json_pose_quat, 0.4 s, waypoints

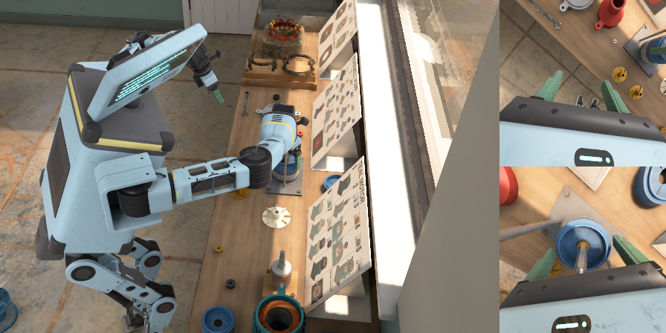R 612 -6 94, 12 6 -99, 38 -93 -1, 107. L 449 268 229, 35 2 -94, 5 -100 0, 73. Base. Camera -12 -1265 1360, 26 68 -68, 93 -36 0
{"right": {"position": [0.612, -0.006, 0.094], "rotation": [0.020, -0.979, -0.193, -0.064], "gripper": 0.107}, "left": {"position": [0.449, 0.268, 0.229], "rotation": [0.004, -0.984, -0.024, -0.176], "gripper": 0.073}, "base": [0.000, 0.000, 0.000]}

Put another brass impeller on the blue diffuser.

{"right": {"position": [0.611, -0.010, 0.113], "rotation": [0.023, -0.980, -0.184, -0.069]}, "left": {"position": [0.444, 0.193, 0.191], "rotation": [-0.010, -0.982, 0.059, -0.180], "gripper": 0.050}}
